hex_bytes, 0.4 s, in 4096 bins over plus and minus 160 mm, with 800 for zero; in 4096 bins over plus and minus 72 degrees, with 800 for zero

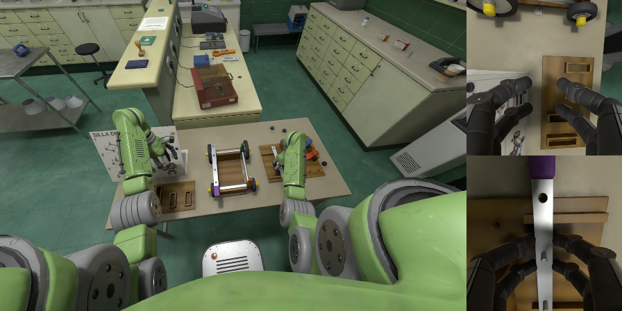R 270 774 427, 1 100 1, -99 1 -14, 14, tips 19 -15 145, 18 15 146, -18 15 145, -18 -15 145. L -286 615 374, 26 96 -7, 14 -11 -98, 29, tips 18 22 146, 18 -23 147, -18 -22 146, -18 23 147. Base. Head -8 56. Camera 798, 0 83 56, 100 0 0

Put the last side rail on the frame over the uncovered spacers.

7FD80A77B800800800FFF800800800800800800800800800800800800800800800800800800C49800800800800800800800800800800800800800800800800800
